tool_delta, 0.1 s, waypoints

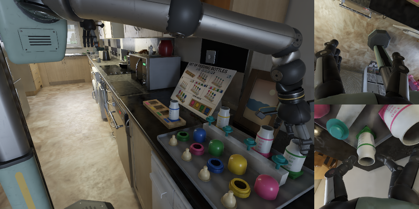R 435 301 429, 33 94 -11, 27 1 96, 51, tips 0 -35 145, 23 102 129, 0 34 147, -23 102 129. L -410 31 1101, 0 100 1, 63 1 -77, 126, tips 0 76 145, 23 -74 147, 0 -74 147, -23 -74 147. Base. Camera 1331, 0 37 93, 100 0 0

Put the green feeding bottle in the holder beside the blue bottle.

R499500499499500500482t500510500i500499500m500490500r500499501 L500499500499500500500 B500500500
